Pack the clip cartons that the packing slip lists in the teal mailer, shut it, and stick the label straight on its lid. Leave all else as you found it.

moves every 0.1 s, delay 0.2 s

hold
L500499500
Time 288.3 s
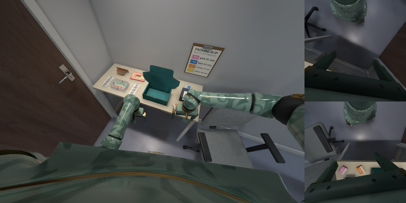C556 R547649320500600499401501513110e602562286 L470668329499600500401499514110e449610260

hold
Re501502500 L500500500e501503499
hold
R500499499
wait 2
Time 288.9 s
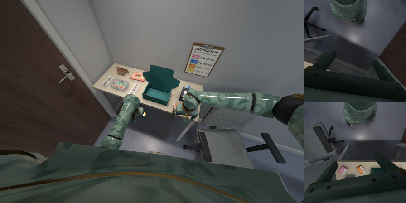C556 R547648320500600499401500513110e602562286 L470667329499600500401499514110e449610259

L499499501500501500493
L491496510502507499500
L482494519504514498492
L477492523505517498500
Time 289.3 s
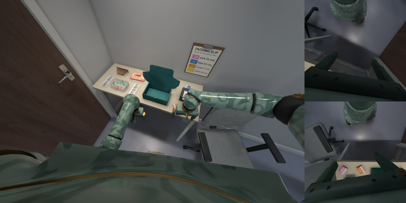C556 R547648320500600499401500513110e602562286 L469666331500600501402500518103e448610261

L476492523505517498493
L477492524505517498500
L478492523505518498492
L478491524505518497500
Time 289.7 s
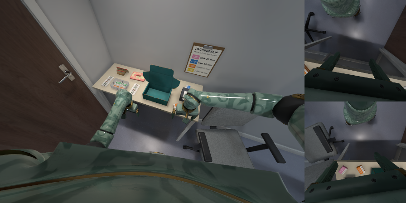C556 R547648320500600499401500513110e602562286 L458663343505600508411501545080e437609267

L479492522505516497500
L487495513503509499500
L496498504501503500500
hold
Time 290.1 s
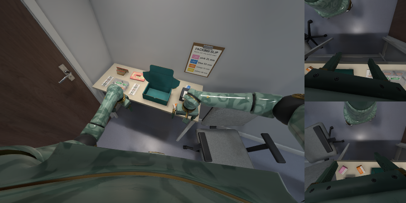C556 R547648319500600499401501513110e603562286 L452660350510599512420500561080e429607272

hold
hold
hold
Le490498502
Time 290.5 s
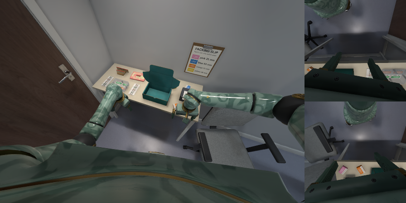C556 R547648319500600499401500513110e602562286 L451660350509599512421500561080e429607272

L501499500e476494506
Le467489511
Le466484513
L500500499e468482514
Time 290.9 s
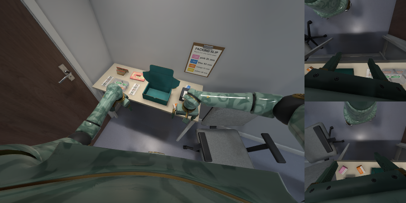C556 R547648319500600499401500513110e603562286 L452660350509599512421500561080e421604275

Le470480516
Le474479517
L500499500e477477518
Le481476518
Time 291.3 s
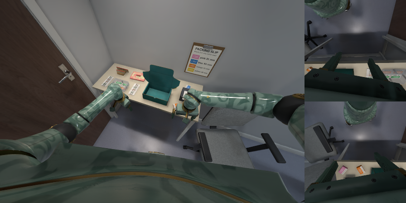C556 R547648319500600499401500513110e603562286 L451660350509599513421499561080e408596282

Le484476518
L500499499e487476518
Le489476518
Le492476518
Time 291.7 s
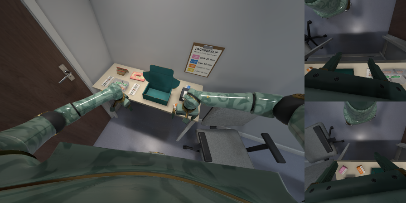C556 R547648319500600499401501513110e603562286 L451660350509599513420499561080e402586290

Le495476518
Le497476518
L500500499e499477517
L500500499e500485510
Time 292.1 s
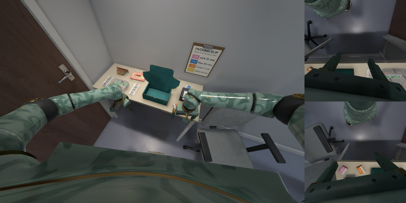C556 R547648319500600499401501513110e603562286 L451660350509599513420500560080e399575298

hold
hold
hold
hold
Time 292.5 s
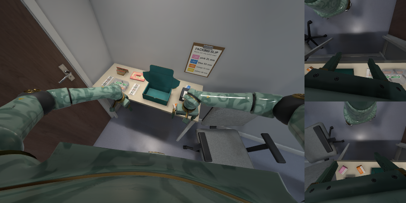C556 R547648319500600499401501513110e603562286 L451660350509599513420500561080e399571300

R500499500
Re501501501 Le498501500
hold
Re502503501 Le497503501
Re503503501 L500498500e496503501
Re503504501 Le495505500
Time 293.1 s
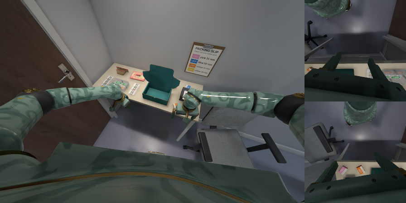C556 R547646319500600500401500513110e603561286 L451658350510599513420500561080e399571300

Re503504501 Le496505500
Re503504501 Le496505501
Re504505502 L500499500500501500500e495506501
Re504506502 Le494507501
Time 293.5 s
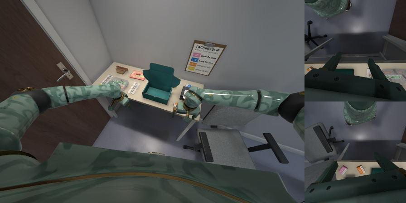C556 R547642319500600500401500513110e604559286 L451654349510599513420500561080e397569300

Re504506502 L500499500e494507502
R500498500e504507502 Le494508502
Re505508502 Le494509501
Re504508502 Le494509502
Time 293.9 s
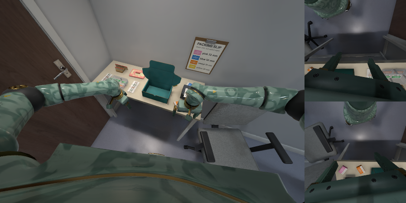C556 R547635318500600500401500513110e606555286 L451647348510599513421500561080e394565300

Re504508503 Le494509502
Re504508503 Le494510502
Re504509503 L500499500e494511502
Re505510503 Le494511502
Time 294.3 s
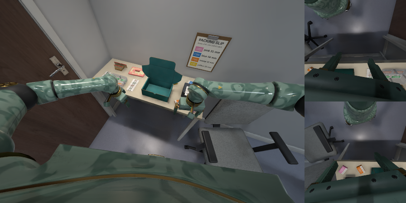C556 R547627317500600500401500513110e608551286 L451640347510599513421500561080e391561299

Re505510503 Le494511502
R500499499e504510503 Le495511503
Re504510503 Le495511503
Re504510503 Le495512503
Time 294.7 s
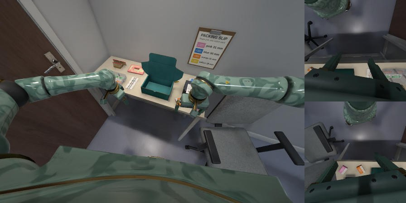C556 R546618315500600500401500513110e609546285 L451630345510599513421500561080e388557298

Re503510504 L500499500e495512503
Re503510504 Le495512503
Re503510504 Le496512503
Re503510504 Le496511503
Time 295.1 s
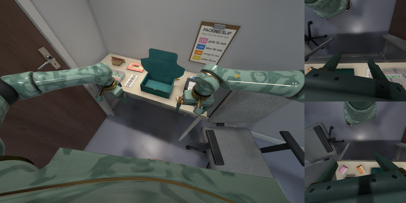C556 R546609312500600500401500513110e611541284 L450621342510599513421500561080e386553297

Re503510504 Le496511503
Re503510504 L500500500e496512504
R501500499e503511504 Le496512504
Re503511504 Le496513504
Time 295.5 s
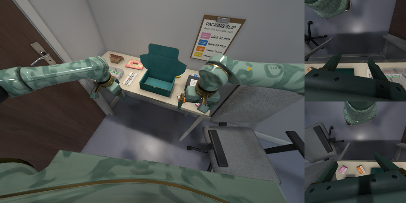C556 R546600309500600500401500513110e612536282 L450612340510599513421500561080e383549295

R500500500e502511505 Le497513504
Re501511505 Le497512504
Re502510505 Le497511504
R500500499e502511505 Le497512505
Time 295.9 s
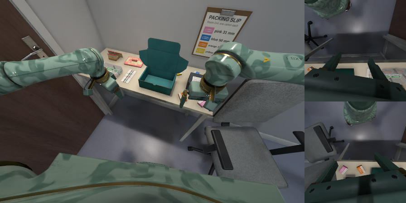C556 R545590306500600500401500513110e612532281 L450603336510599513421500561080e381545293

Re502512505 Le498513505
Re501511505 L499500500e498512505
Re501510506 Le498512505
Re501511506 Le498513506
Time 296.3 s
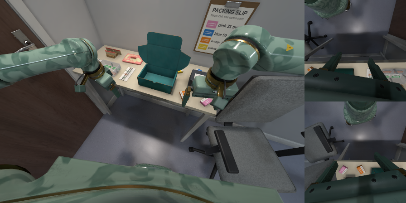C556 R544580301500600500401500513110e613526279 L449592332510599513421500561080e380540291

Re501512506 Le499513506
R501500499e501511506 L500500500e499511506
Re500509505 Le500510505
R500501499e500508505 Le500509505
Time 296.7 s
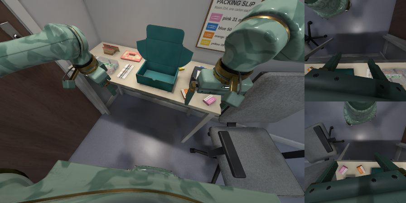C556 R544571297500600500401500513110e613522277 L448583328510599513421500561080e378536289

Re499507505 L500500500e500508505
Re499508505 Le500508505
L500500500
Re499506504 Le501506503
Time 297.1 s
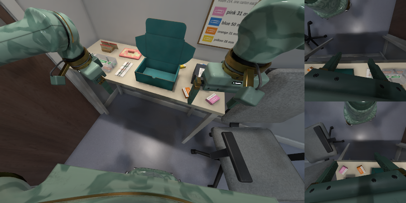C556 R544564294500600499401500513110e613518275 L448576324510599513421500561080e377533288

Re499506504 Le501507504
R500502500 L500502500500500501500
Re500503502 Le500504503
hold
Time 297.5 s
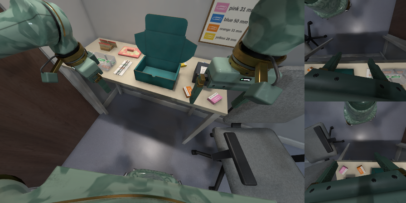C556 R543561292500600499401500513110e612517274 L448573322510599513421500561080e377531287

hold
L500500500
hold
hold
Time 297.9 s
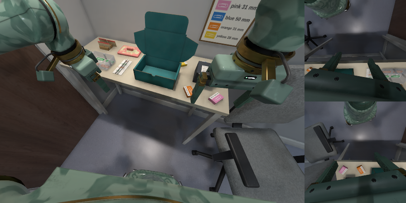C556 R543559291500600499401500513110e612516274 L448571322509599513421500561080e377531287

hold
B501501499
B503502498
R500500500 B506504497
B508506495
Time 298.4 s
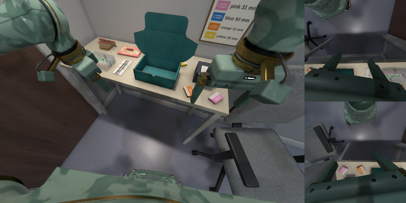C556 R543560291500600499401500513110e612516274 L448572322509599513421500561080e377531287

B511509493
B513510492
B515512490
B517513489
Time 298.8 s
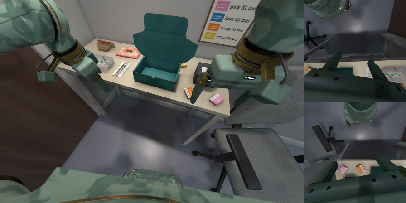C556 R543560291500600499401500513110e612516274 L448572322509599513421500561080e377531287

B519515488
B521516487
B522517486
B523517485
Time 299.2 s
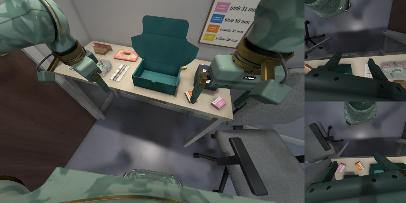C556 R543560291500600499401500513110e612516274 L448572322509599513421500561080e377531287

B524518485
B525519484
B525519484
B526520484
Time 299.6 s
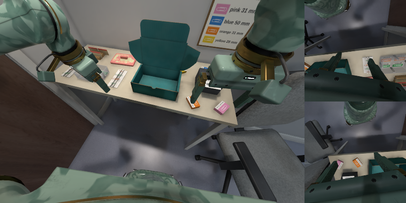C556 R543560291500600499401500513110e612516274 L448572322509599513421500561080e377531287

B525519484
B525519484
B524518485
B524518485
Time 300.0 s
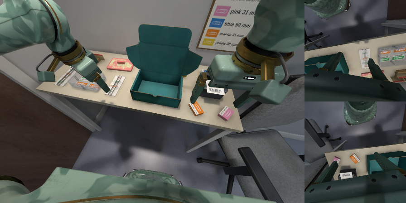C556 R543560291500600499401500513110e612516274 L448572322509599513421500561080e377531287

B522517486
B520516487
B519514488
B517513489
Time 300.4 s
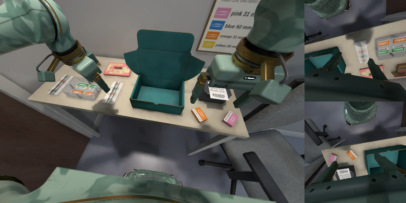C556 R543560291500600499401500513110e612516274 L448572322509599513421500561080e377531287

B515511491
B512510492
B510508494
B508506495
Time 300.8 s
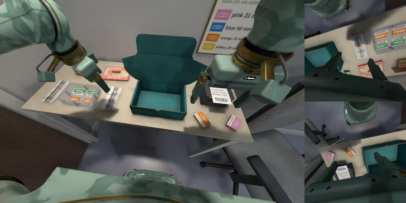C556 R543560291500600499401500513110e612516274 L448572322509599513421500561080e377531287

B505504497
B503502498
hold
hold
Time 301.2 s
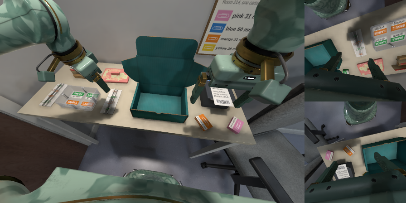C556 R543560291500600499401500513110e612516274 L448572322509599513421500561080e377531287

hold
hold
R508515502500490500482
R517531505500481500465
R520538506500477500500
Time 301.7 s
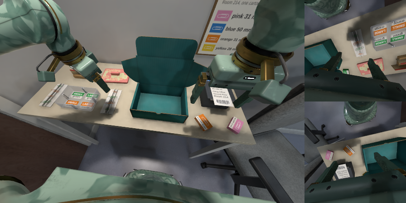C556 R544560291500600499401500511107e614517273 L448572322509599513421500561080e377531287

R520538506501477500482
R519536506501477500500
R518534505501479500500
R512521503500487500500
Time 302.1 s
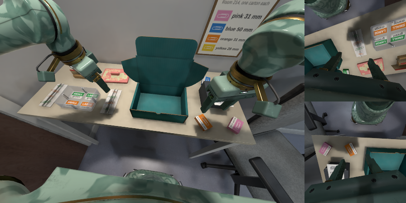C556 R552577294500600500403500477057e620525268 L448572322509599513421500561080e377531287

hold
hold
hold
hold
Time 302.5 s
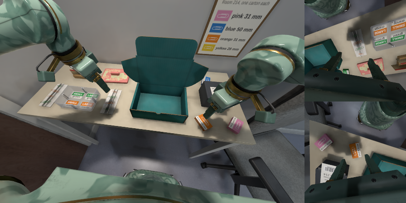C556 R556584295500600499408499462057e622527265 L448572322509599513421500561080e377531287

hold
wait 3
R500517499
R500535499500500500497
R501543499
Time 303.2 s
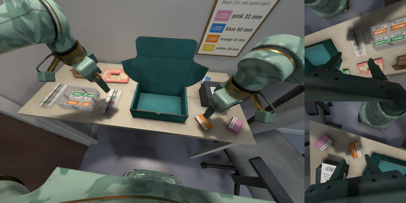C556 R556587295500600499407500462057e622528266 L448572322509599513421500561080e377531287

R500540498
R500531498501500500500
R500520499
R500509500
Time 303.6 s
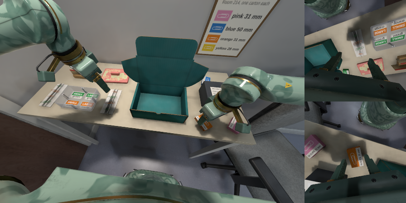C556 R556604295500600499407500462054e621537266 L448572322509599513421500561080e377531287

hold
hold
R500499499500500500497
hold
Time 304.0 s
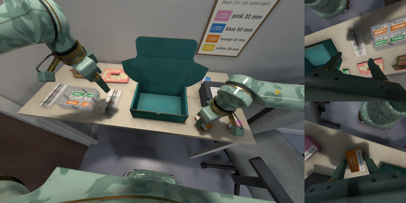C556 R556606295500600500407500462054e621538266 L448572322509599513421500561080e377531287

R500499500500500500497
hold
R500499499500500500497
R500500499
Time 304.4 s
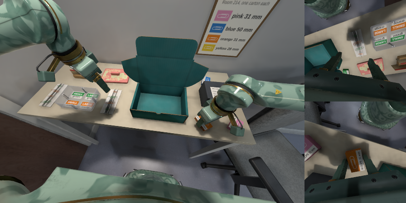C556 R556606295500600500407500462048e621538266 L448572322509599513421500561080e377531287

R500500500500500500497
hold
R500496499500500500497
R500477499
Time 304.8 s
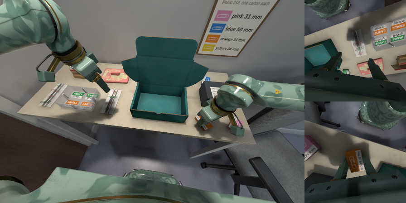C556 R556606295500600500407500462042e621538266 L448572322509599513421500561080e377531287

R500457499
R498447500
R494449502500501500500
R479462509500506500500
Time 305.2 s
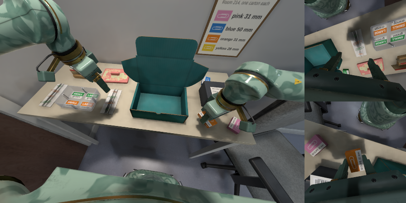C556 R556591295500600500407500462041e622530266 L448572322509599513421500561080e377531287

R464477515500511500500
R454491519499513500500
R452499520500514500500
R450502520500514501500
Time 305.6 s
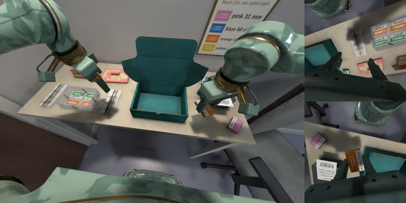C556 R543580301500600500403500475041e611525278 L448572322509599513421500561080e377531287

R450502520500514501500
R450503521501514501500e452508527
R450503521501514501500e452509523
R451503520500514501500e452507518
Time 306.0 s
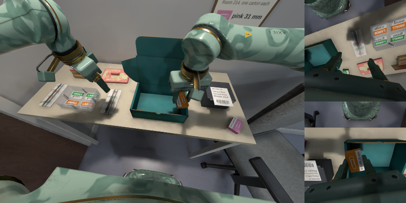C556 R522581310500600499400500496041e591526292 L448572322509599513421500561080e377531287

R454502519500513501500e454505514
R471502512501508500500
R490501505
R500499501
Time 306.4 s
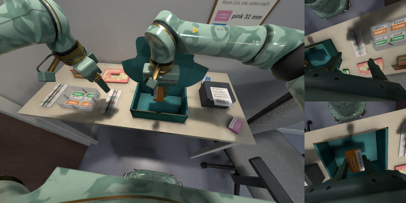C556 R504582317501600499401501513041e573528298 L448572321509599513421500561080e378531287

R501499499501500501500
hold
R500500500
hold
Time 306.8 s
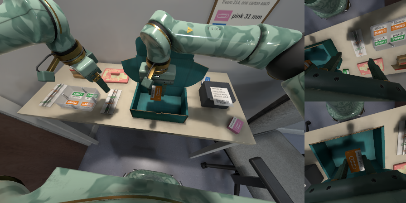C556 R504582318500600500401500513041e573528298 L448572321509599513421500561080e377531287

hold
R519501498
R539503496
R546506495
R542511494
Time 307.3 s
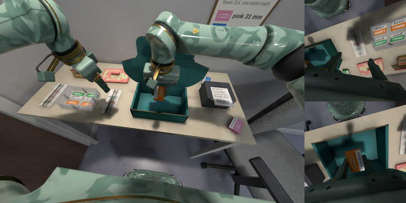C556 R512583317500600500401500513041e581528296 L448572321510599513421500561080e377531287

R526522496
R511533499e509522496
R502537499e501526499
R500536499
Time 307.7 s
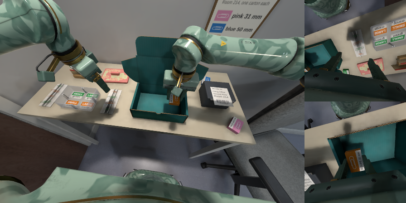C556 R524592315500600500401500513041e592534292 L448572322509599513421500561080e377531287

R500527499
R500517500500500500509
R500508500
R500498499
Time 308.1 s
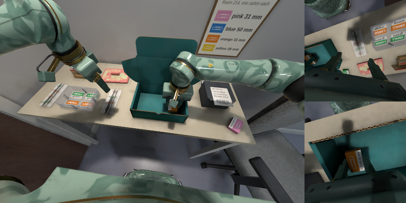C556 R524604315500600500401500513050e591542291 L448572322509599513421500561080e377531287

R500476499
R500454500
R504445499500501500500
R511450497499503500509
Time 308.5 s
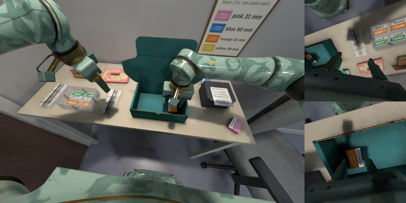C556 R524595315500600500401500513050e592536292 L448572322509599513421500561080e377531287

R528466496497510502500
R544483494494518504512e540501476
R553494493493522505500e545509469
R555498493493521504508e543508465
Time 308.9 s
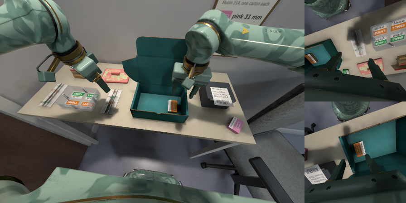C556 R535580314496600496404497528068e602529285 L448572322510599513421500561080e377531287

R554498494494521504500
R553499497493522504505
R548501511493523504500
R540503526493523505500
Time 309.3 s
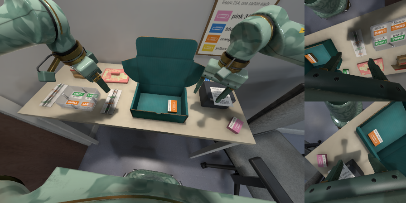C556 R558579312487599489418495557081e619532270 L448572322509599513421500561080e377531287

R525505540493520504500
R513506550494518503500
R505507554495517503500
R501507555496516503500
